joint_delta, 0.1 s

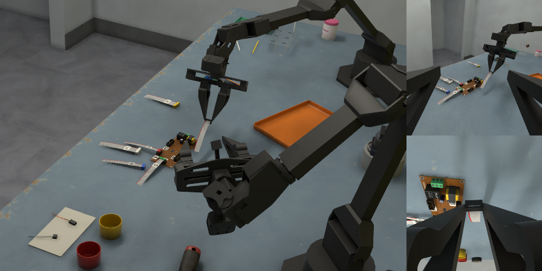R joints 49 49 47 22 62 -48, 429 61 72, 1 51 -86, -100 0 -1, 16. L joints -33 -12 144 85 91 51, 342 412 221, 49 -87 -5, -87 -50 7, 66. Camera 107 1370 857, 21 -82 -53, -95 -29 8

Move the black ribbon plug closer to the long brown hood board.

R532523496496479532490
